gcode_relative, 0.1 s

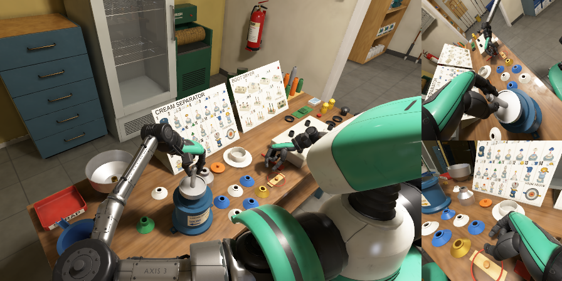R 545 -173 796, -37 53 -76, 82 57 0, 7, tips 15 31 124, 15 63 125, 6 43 75, -10 40 66, -22 40 59. L 454 214 986, -1 -2 -100, -34 94 -2, 10, tips 15 -33 124, 24 -57 126, 6 -59 125, -10 -42 56, -22 -42 51. Camera -80 401 1586, 70 -31 -64, -36 -93 6

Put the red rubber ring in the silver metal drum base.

T1 G91 G1 X0.0 Y0.0 Z0.0 A0.0 B0.0 C0.0 S7.5
T2 G91 G1 X0.1 Y0.0 Z-4.1 A0.0 B0.0 C0.0 S0.0
